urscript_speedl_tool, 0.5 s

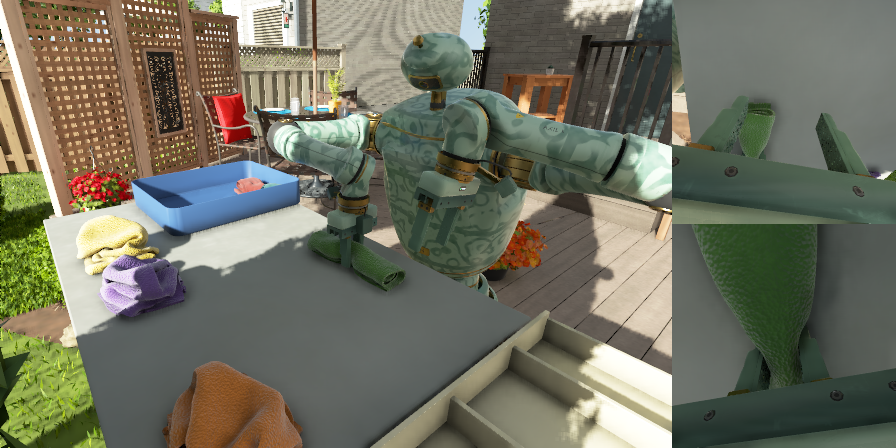R 39 414 775, 0 100 0, 72 0 69, 25. L 167 291 614, -22 98 -1, -75 -17 -64, 70. Base. Camera 1232, 0 39 92, 100 -1 0

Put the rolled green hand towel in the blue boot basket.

speedl(in_tool([0.022, -0.003, -0.077, 0.00, 0.00, -0.03]), a=5) # right
rq_move(201) # right
speedl(in_tool([0.000, 0.000, 0.000, 0.00, 0.00, 0.00]), a=5) # left
rq_move(92) # left
set_base([0.000, 0.000, 0.000])
